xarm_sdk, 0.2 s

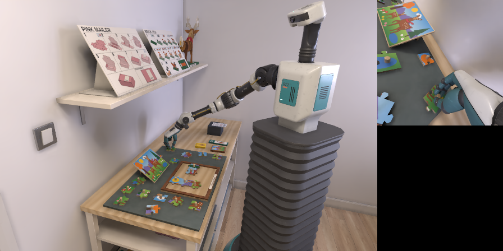R 330 -657 38, 0 0 -100, 97 -25 0, 4, tips 15 36 124, 24 54 125, 6 56 125, -9 40 62, -21 40 56. Base. Camera 951 646 742, -47 -81 -36, -87 50 1
arm.set_servo_cartesian([330.1, -657.3, 37.6, 179.9, -0.1, 75.3])
arm.set_gripper_position(38)
arm.move_thumb(15.3, 35.7, 124.1)
arm.move_index(24.0, 53.7, 124.8)
arm.move_middle(6.0, 56.4, 125.2)
arm.move_ring(-9.4, 40.3, 61.9)
arm.move_little(-21.1, 39.9, 55.6)
base.move(0.0, 0.0, 0.0)

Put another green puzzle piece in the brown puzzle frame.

arm.set_servo_cartesian([329.2, -656.8, 52.9, 180.0, -0.1, 75.3])
arm.set_gripper_position(0)
arm.move_thumb(15.4, 39.4, 123.2)
arm.move_index(23.0, 53.0, 124.8)
arm.move_middle(6.0, 54.2, 124.4)
arm.move_ring(-9.5, 40.9, 61.3)
arm.move_little(-21.0, 40.3, 55.0)
base.move(0.1, 0.1, 0.0)
